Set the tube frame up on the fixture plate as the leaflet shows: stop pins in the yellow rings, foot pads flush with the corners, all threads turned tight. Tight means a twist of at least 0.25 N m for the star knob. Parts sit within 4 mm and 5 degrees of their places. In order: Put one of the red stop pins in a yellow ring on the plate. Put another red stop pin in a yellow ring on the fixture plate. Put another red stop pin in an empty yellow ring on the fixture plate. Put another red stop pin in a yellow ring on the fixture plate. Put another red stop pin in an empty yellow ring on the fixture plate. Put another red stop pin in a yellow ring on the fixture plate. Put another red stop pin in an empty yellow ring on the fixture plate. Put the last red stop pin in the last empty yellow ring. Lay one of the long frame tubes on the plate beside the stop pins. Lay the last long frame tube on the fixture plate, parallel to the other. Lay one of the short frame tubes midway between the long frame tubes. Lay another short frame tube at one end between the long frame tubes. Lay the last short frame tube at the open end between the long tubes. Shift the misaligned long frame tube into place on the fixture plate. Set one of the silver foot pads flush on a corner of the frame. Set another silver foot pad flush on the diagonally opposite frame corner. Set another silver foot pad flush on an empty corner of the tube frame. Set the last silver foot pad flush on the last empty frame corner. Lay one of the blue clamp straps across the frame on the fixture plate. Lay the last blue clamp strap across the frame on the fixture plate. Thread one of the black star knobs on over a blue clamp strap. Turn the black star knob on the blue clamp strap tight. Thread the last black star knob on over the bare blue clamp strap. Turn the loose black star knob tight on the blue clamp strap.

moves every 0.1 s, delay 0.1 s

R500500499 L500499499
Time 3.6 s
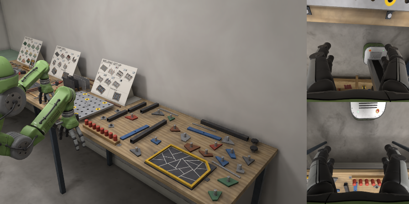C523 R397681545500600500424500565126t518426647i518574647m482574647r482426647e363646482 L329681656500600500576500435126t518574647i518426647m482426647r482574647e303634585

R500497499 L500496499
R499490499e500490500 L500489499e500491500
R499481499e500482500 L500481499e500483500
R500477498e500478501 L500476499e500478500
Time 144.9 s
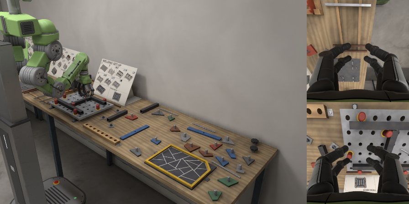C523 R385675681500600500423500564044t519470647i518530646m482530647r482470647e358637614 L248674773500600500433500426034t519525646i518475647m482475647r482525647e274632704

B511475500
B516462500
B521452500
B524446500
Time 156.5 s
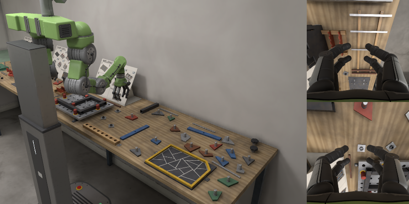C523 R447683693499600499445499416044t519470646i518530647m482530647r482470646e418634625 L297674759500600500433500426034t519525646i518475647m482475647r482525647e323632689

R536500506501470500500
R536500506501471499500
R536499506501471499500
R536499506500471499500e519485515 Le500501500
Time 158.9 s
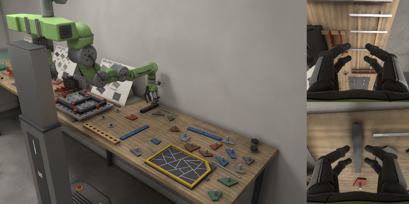C523 R497701707500600500573500432035t519474646i518525646m482525646r482475646e448624648 L297674759500600500433500426034t519525646i518475647m482475647r482525647e323633689

R501517500
R500513499
R499510498m500502500
R500506499
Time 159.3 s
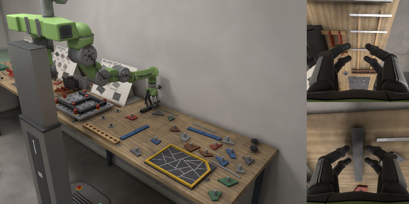C523 R497707707500600500573500432038t519473647i518526647m482526647r482474646e449626650 L297674759500600500433500426034t519525646i518475647m482475647r482525647e323633689

R500503499
hold
hold
hold
hold
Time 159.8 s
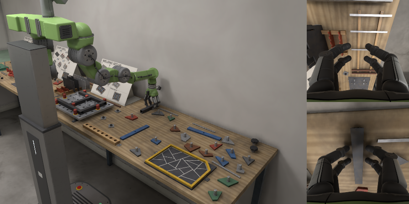C523 R497708707500600500573500432038t519473647i518527647m482527646r482474646e449626650 L297674759500600500433500426034t519525646i518475647m482475647r482525647e323633689

hold
R499499498
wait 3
Rt500506500i500495500m500495500r500505500
Rt500512500i500489500m500489500r500511500
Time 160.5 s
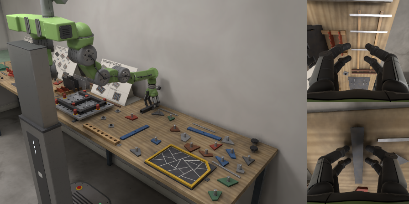C523 R497708707500600500573500432036t519474647i518526647m482526646r482474646e448627649 L297674759500600500433500426034t519525646i518475647m482475647r482525647e323633689

Rt500513500i500488500m500488500r500512500
Rt500506500i500495500m500490500r500506500
Rt500503499m500498499r500501499
Rt500512495i500483493m500485494r500515494
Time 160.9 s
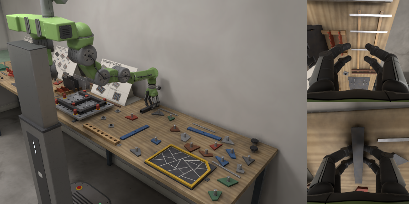C523 R497708707500600500573500432022t519482648i518520647m482519648r482481647e448627649 L297674759500600500433500426034t519525646i518475647m482475647r482525647e323633689

Rt500521490i500471486m500473487r500528487
Rt500526486i500464480m500466481r500535481
R500493499t500527486i500463479m500464480r500535480
R500485499i500462479m500464480r500535480
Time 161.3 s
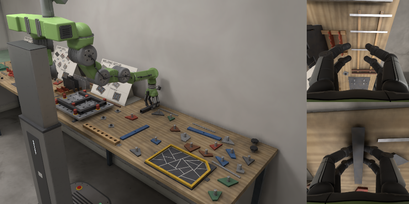C523 R497707707500600500573500432018t519484646i518519646m482518646r482483646e448627649 L297674759500600500433500426034t519525646i518475647m482475647r482525647e323633689

R500472499m500464479
R499459498i500462478
R499450498
R499447498
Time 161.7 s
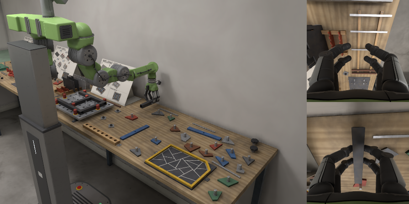C523 R497692707500600501573500432018t519484646i518518646m482518646r482483646e447622647 L297674759500600500433500426034t519525646i518475647m482475647r482525647e323633689

R490452499
R475462500499499500500
R461476499
R451488499
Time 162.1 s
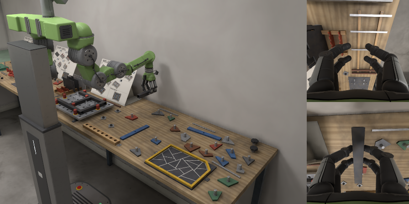C523 R488676707501600501574500433018t519484646i518518646m482518646r482483646e440618645 L297674759500600500433500426034t519525646i518475647m482475647r482525647e323633689

R447497499
R447499499
R447499501
R448499503
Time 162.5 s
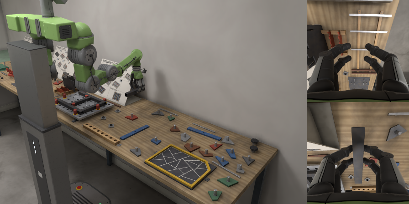C523 R465675708501600500574499433018t519484646i518518646m482518646r482483646e428622639 L297674759500600500433500426034t519525646i518475647m482475647r482525647e323633689

R448500505
R449500508500499501500
R449499510
R451498511
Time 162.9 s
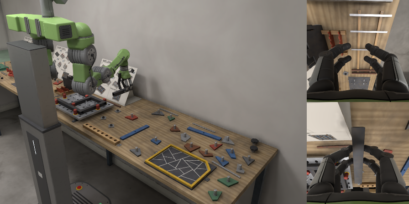C523 R443676711501600500574500433018t519484646i518518646m482518646r482483646e419624638 L297674759500600500433500426034t519525646i518475647m482475647r482525647e323633689

R458499509
R468499506
R481498503
R492499500
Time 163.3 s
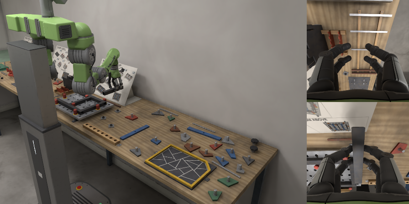C523 R429675715501600500574500433018t519484646i518518646m482518646r482483646e414625639 L297674759500600500433500426034t519525646i518475647m482475647r482525647e323633689

hold
hold
hold
B499502500
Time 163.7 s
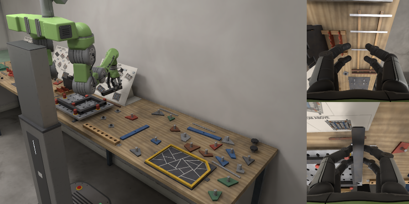C523 R428676715500600500574500433018t519484646i518518646m482518646r482483646e414625639 L297674759500600500433500426034t519525646i518475647m482475647r482525647e323633689

R500498499 B497507500
B493515500
R498498499 B489524500
B485533500
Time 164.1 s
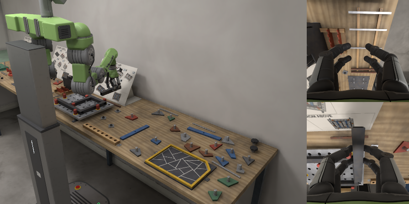C523 R423676716500600500574501433018t519484646i518518646m482518646r482483646e408625641 L292673760499600500433500426034t519525646i518475647m482475647r482525647e316633691

B481539500
R496498500499500500500 B478545501
B477549501
B476553500
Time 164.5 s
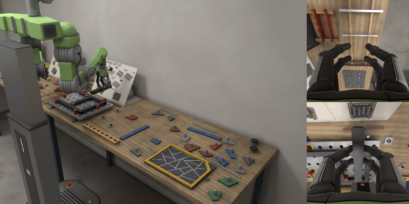C523 R402675722500600500575500433018t519484646i518518646m482518646r482483646e388624647 L270674766500600500433500426034t519525646i518475647m482475647r482525647e296633696

B474556500
B473558500
R499499499 B473558501
B474556501
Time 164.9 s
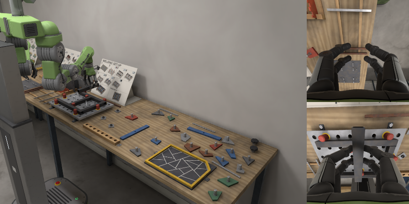C523 R376676729500600500575500433018t519484646i518518646m482518646r482483646e362624654 L244674773500600500433500426034t519525646i518475647m482475647r482525647e270633704

B475554501
B477550500
B479545500
B482539500
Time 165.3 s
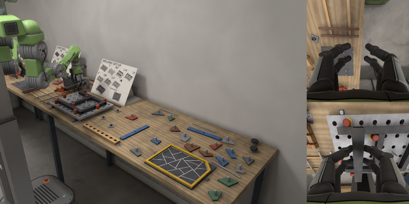C523 R352676736500600500575500434018t519484646i518518646m482518646r482483646e339625661 L220674780500600500433500426034t519525646i518475647m482475647r482525647e247633710

B484533500
B488526500
B492518500
B496509500
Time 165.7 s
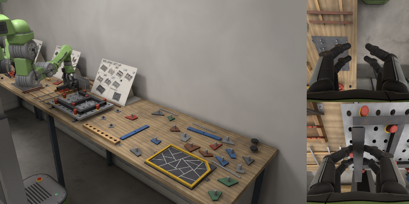C523 R339676739500600500575500434018t519484646i518518646m482518646r482483646e326625664 L207674783500600500433500426034t519525646i518475647m482475647r482525647e234633713

hold
hold
hold
hold
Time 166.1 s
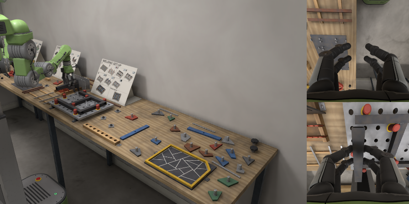C523 R340676739500600500575500433018t519484646i518518646m482518646r482483646e326625664 L208673783500600500433500426034t519525646i518475647m482475647r482525647e234633713

hold
hold
hold
hold
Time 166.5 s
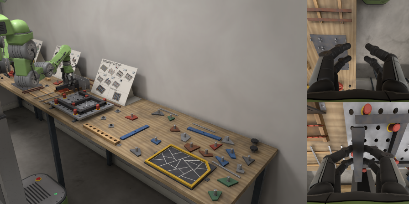C523 R339676740500600500575500433018t519484646i518518646m482518646r482483646e325624664 L207674783500600500433500426034t519525646i518475647m482475647r482525647e234633714

hold
R504508498
R505516499
R503520500
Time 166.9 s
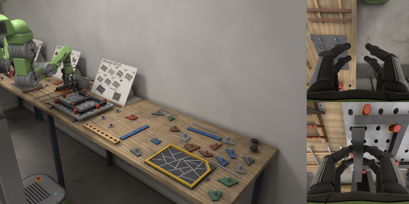C523 R340679739500600500575500433018t519484646i518518646m482518646r482483646e326626664 L208674783500600500433500426034t519525646i518475647m482475647r482525647e234633714

R501520500
R500517498
R501512498
R501507498
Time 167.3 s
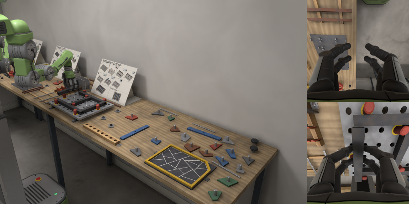C523 R341687740500600499575500433018t519484646i518518646m482518646r482483646e326630664 L207674783500600500433500426034t519525646i518475647m482475647r482525647e234633714

R500502498
hold
hold
R500499499
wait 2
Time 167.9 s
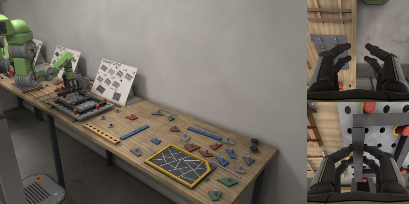C523 R341688740500600500575500434018t519484646i518518646m482518646r482483646e326631664 L207674783500600500433500426034t519525646i518475647m482475647r482525647e234633714

R500499498499499502500
R500500498498498503500
R500504499498498502500
R500508499499499501500
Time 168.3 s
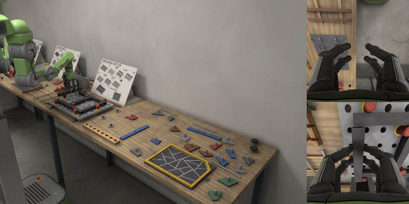C523 R341689740497600497576500435018t519484646i518518646m482518646r482483646e327630666 L207674783500600500433500426034t519525646i518475647m482475647r482525647e234633714

R500511499
R500511499
R500506499
hold
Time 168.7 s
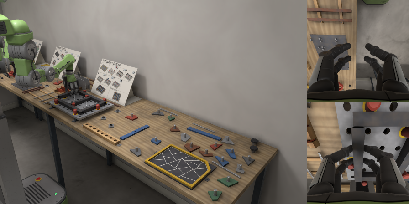C523 R341694740497600497576500435018t519484646i518518646m482518646r482483646e327632666 L207674783500600500433500426034t519525646i518475647m482475647r482525647e234633714

hold
R500504498
R500509498
R500510499
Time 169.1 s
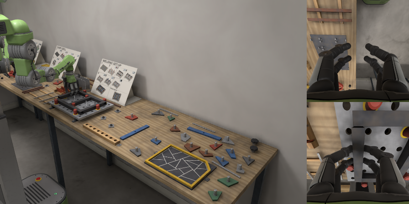C523 R340696740497600497576500435018t519484646i518518646m482518646r482483646e327633666 L207674783500600500433500426034t519525646i518475647m482475647r482525647e234633714

R500508499t499520490i501470485m501472486r501528486
Rt500507498i500489497m500490497r500510497
R500499498t500499500i500501500m500501500r500499500
Rt500499500m500501500r500499500
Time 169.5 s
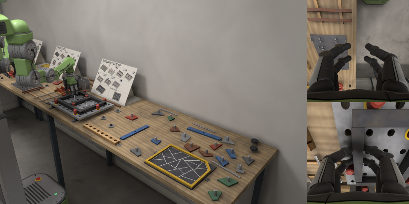C523 R341698740497600497576500435021t519483647i518519647m482519646r482482646e327634666 L207674783500600500433500426034t519525646i518475647m482475647r482525647e234633714

Rt500499500i500501500m500501500r500499500
Rt500499500i500502500m500501500r500499500
Rt500494500i500505500m500505500r500495500
Rt500491500i500507500m500507500r500492500
Rt500494500i500504500r500494500
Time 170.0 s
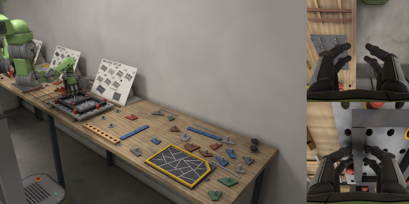C523 R341698740497600497576501435033t519476647i518525647m482524647r482477647e327634666 L207674783500600500433500426034t519525646i518475647m482475647r482525647e234633714

Rm500503500r500497500
R500498499i500501500r500499500
R500492499t500499500
R500483498500501500500
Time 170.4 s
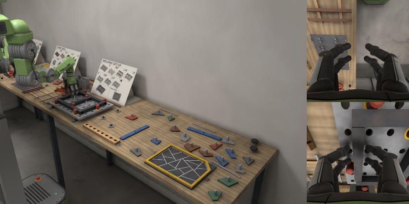C523 R341697740497600497576501435038t519473647i518527647m482527647r482473647e327633666 L207674783500600500433500426034t519525646i518475647m482475647r482525647e234633714

R500476495500508500500
R499472492500516500500
R499476485500522499500
R499483478500527499500
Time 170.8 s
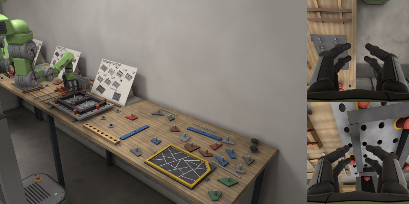C523 R340687737497600498561501421039t519473647i518527647m482527647r482473647e326631662 L207674783500600500433500426034t519525646i518475647m482475647r482525647e234633714

R498491473500529500500
R497495472500529500500
R498497472499529499500
R498498472499529499500
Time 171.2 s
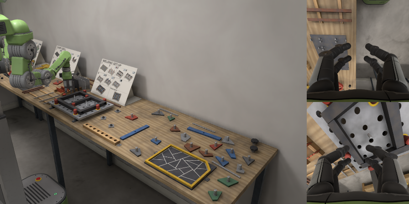C523 R339684726497600500522501402039t519473647i518527647m482527647r482473647e324634651 L207674783500600500433500426034t519525646i518475647m482475647r482525647e234633714

R498499472499529499500
R497500472499529500500
R497501472499529500500
R498502472499529499500
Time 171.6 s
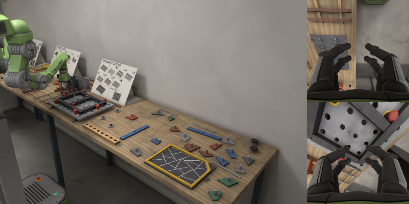C523 R338684714498600501479500402039t519473647i518527647m482527647r482473647e322638640 L207674783500600500433500426034t519525646i518475647m482475647r482525647e234633714

R498504472499528499500
R497505474499527500500
R498509479499525500500
R499513484499521499500
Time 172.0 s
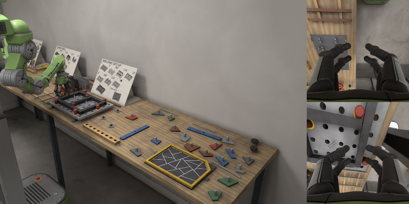C523 R337686704499600501442500419039t519473647i518527647m482527647r482473647e320642631 L207674783500600500433500426034t519525646i518475647m482475647r482525647e234633714

R499519491499512500500
R500524496e499508495
R501522499500500500500
R500516499
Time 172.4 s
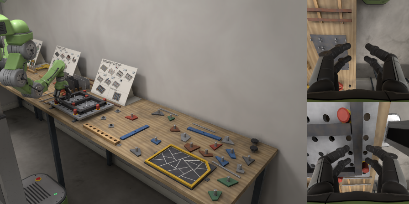C523 R337695702499600499433499425039t519473647i518527647m482527647r482473647e319645628 L207674783500600500433500426034t519525646i518475647m482475647r482525647e234633714

R500509499
R500504499
hold
hold
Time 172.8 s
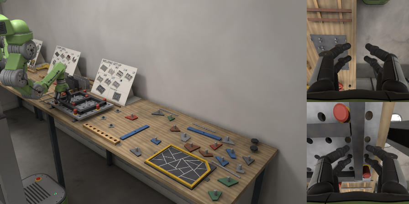C523 R337698702500600500433500425039t519473647i518527647m482527647r482473647e319647628 L207674783500600500433500426034t519525646i518475647m482475647r482525647e234633714

Rt500504500i500497500m500497500r500503500
Rt500510500i500491500m500492500r500509500
R500500498t500513500i500487500m500488500r500512500
Rt500504499i500497499m500497499r500503499
Rt500507497i500489496m500489496r500510496
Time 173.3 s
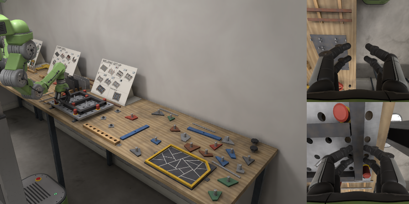C523 R337698702500600500434500425022t519482648i518520647m482520647r482481647e319647628 L207674783500600500433500426034t519525646i518475647m482475647r482525647e234633714

Rt500517492i500476489m500476489r500523489
Rt500526487i500464481m500465481r500535481
Rt500526486i500465480m500465481
Rt500525487i500465481
R499498500
R497498501
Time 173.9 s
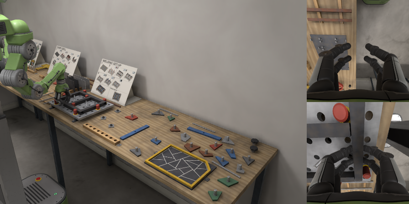C523 R337698702500600500434500425018t519484646i518518646m482518645r482483645e319647628 L207674783500600500433500426034t519525646i518475647m482475647r482525647e234633714

hold
hold
hold
hold
hold
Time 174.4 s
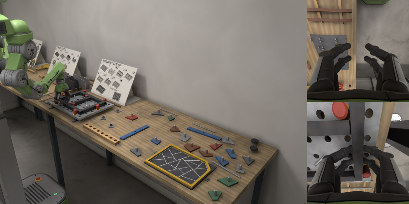C523 R336698702500600500434500425018t519483646i518518646m482518645r482483645e319647628 L207674783500600500433500426034t519525646i518475647m482475647r482525647e234633714

R500498499
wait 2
R499498499t500519491i500473487m500473487r500526488
R499497499t500507498i500490497m500490497r500509497
Rt500499500i500501500m500501500r500499500
Rt500499500i500501500m500501500r500499500
Rt500499500i500501500m500501500r500499500
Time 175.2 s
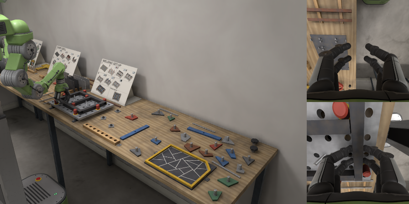C523 R336698702500600500434500425022t519481646i518520646m482520646r482481646e319647628 L207674783500600500433500426034t519525646i518475647m482475647r482525647e234633714

Rt500498500i500501500m500501500r500499500
Rt500494500i500505500m500505500r500495500
Rt500493500i500506500m500506500r500493500
R501500498r500495500
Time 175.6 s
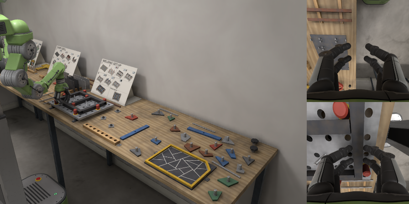C523 R336697703500600500434500425030t519477646i518523646m482523646r482478646e319647628 L207674783500600500433500426034t519525646i518475647m482475647r482525647e234633714

R501501498
Rr500499500
hold
hold
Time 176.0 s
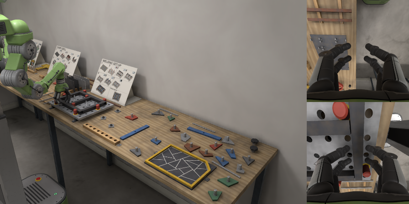C523 R336698702500600500433500425037t519474647i518527647m482526646r482474646e319647628 L207674783500600500433500426034t519525646i518475647m482475647r482525647e234633714

Lt500502501i500497501m500497501r500503501
Lt500514504i500486503m500486503r500515503
Lt500528504i500469503m500468503r500532503
Lt500541500i500460500m500460500r500542500
Lt500534497i500464497m500465497r500535497
Lm500479496
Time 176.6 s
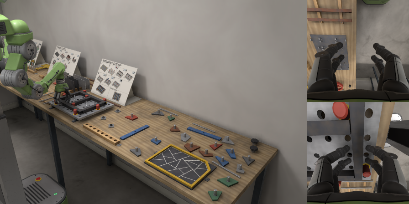C523 R336698702500600500434500425037t519474647i518527647m482526646r482474646e319647628 L207674783500600500433500426104t519560650i518441650m482441650r482560650e234633714

Lt500509497
hold
hold
Lt499500500
